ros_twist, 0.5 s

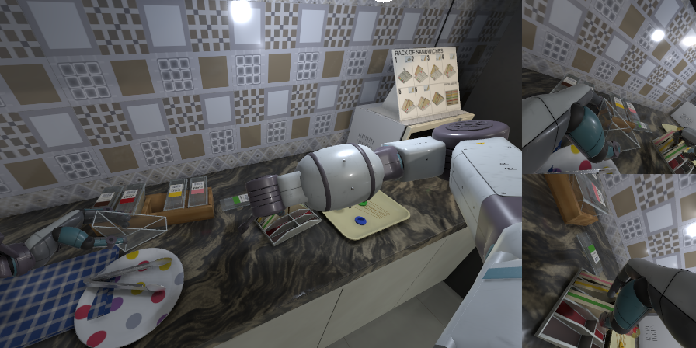R 584 -392 95, -2 -58 -81, 99 -13 6, 20, tips 22 29 153, 23 85 154, 9 55 83. L 695 48 155, -18 -86 -47, -98 20 1, 52, tips 22 -22 153, 30 -93 155, 6 -94 154. Base. Head -34 35. Camera 175 -50 596, 68 -46 -57, -56 -83 0

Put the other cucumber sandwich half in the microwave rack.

right_twist: {linear: {x: 0.001, y: 0.024, z: 0.035}, angular: {x: 0.02, y: 0.00, z: 0.00}}
right_gripper: {position: 0.019}
right_thumb: {thumb_x: 0.000, thumb_y: 0.003, thumb_z: 0.000}
right_index: {index_x: 0.000, index_y: 0.000, index_z: 0.001}
right_middle: {middle_x: 0.000, middle_y: -0.002, middle_z: 0.009}
left_twist: {linear: {x: 0.000, y: 0.000, z: 0.000}, angular: {x: 0.00, y: 0.00, z: 0.00}}
left_gripper: {position: 0.037}
left_thumb: {thumb_x: 0.000, thumb_y: 0.000, thumb_z: 0.000}
left_index: {index_x: 0.000, index_y: 0.000, index_z: 0.000}
left_middle: {middle_x: 0.000, middle_y: 0.000, middle_z: 0.000}
cmd_vel: {linear: {x: 0.000, y: 0.000}, angular: {z: 0.000}}
head: {pan: 0.00, tilt: 0.00}
